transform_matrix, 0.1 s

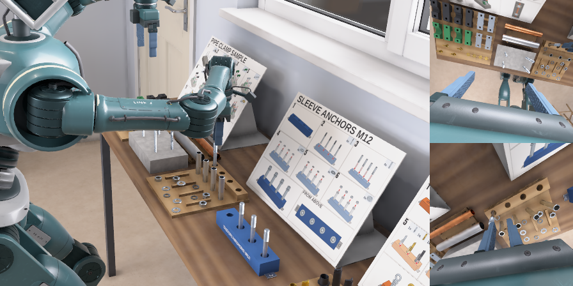R 524 -15 885, -2 -1 -100, -27 -96 1, 24. L 402 253 1089, 0 0 -100, 0 -100 0, 110. Base. Camera -84 -1330 1547, 38 82 -42, 92 -40 4
right matrix: 0.963 -0.268 -0.016 0.524 -0.268 -0.963 -0.006 -0.015 -0.014 0.010 -1.000 0.885; gripper: 0.024
left matrix: 1.000 0.002 0.001 0.402 0.002 -1.000 0.000 0.253 0.001 0.000 -1.000 1.089; gripper: 0.110
base: 0.000 0.000 0.000

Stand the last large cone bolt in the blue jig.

right matrix: 0.964 -0.267 -0.010 0.530 -0.268 -0.964 -0.003 0.007 -0.009 0.006 -1.000 0.883
left matrix: 1.000 0.002 0.001 0.402 0.002 -1.000 -0.001 0.253 0.001 0.001 -1.000 1.088
